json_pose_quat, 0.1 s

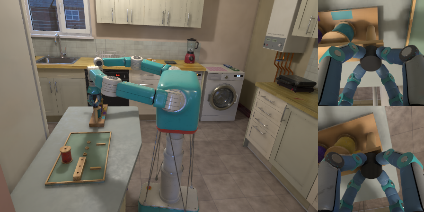R 616 -244 166, 0 1 -100, -74 -67 0, 23, tips 0 -17 122, 18 0 122, 0 19 122, -18 0 122. L 544 39 168, 1 0 -100, -82 58 0, 23, tips 0 18 122, 18 0 122, 0 -18 122, -18 0 122. Base. Camera 36 1229 703, 7 -92 -39, -99 -9 5
{"right": {"position": [0.616, -0.244, 0.166], "rotation": [0.003, -0.914, 0.405, 0.001], "gripper": 0.023, "thumb": [0.000, -0.017, 0.122], "index": [0.018, 0.000, 0.122], "middle": [0.000, 0.019, 0.122], "ring": [-0.018, 0.000, 0.122]}, "left": {"position": [0.544, 0.039, 0.168], "rotation": [0.004, -0.459, 0.889, 0.000], "gripper": 0.023, "thumb": [0.000, 0.018, 0.122], "index": [0.018, 0.000, 0.122], "middle": [0.000, -0.018, 0.122], "ring": [-0.018, 0.000, 0.122]}, "base": [0.000, 0.000, 0.000]}

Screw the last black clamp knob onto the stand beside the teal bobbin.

{"right": {"position": [0.616, -0.244, 0.165], "rotation": [0.002, -0.915, 0.403, 0.001], "gripper": 0.009, "thumb": [0.000, -0.015, 0.121], "index": [0.015, -0.001, 0.121], "middle": [0.001, 0.016, 0.121], "ring": [-0.016, -0.001, 0.121]}, "left": {"position": [0.545, 0.040, 0.167], "gripper": 0.009, "thumb": [0.000, 0.017, 0.121], "index": [0.015, 0.000, 0.121], "middle": [0.000, -0.015, 0.121], "ring": [-0.015, 0.000, 0.121]}}
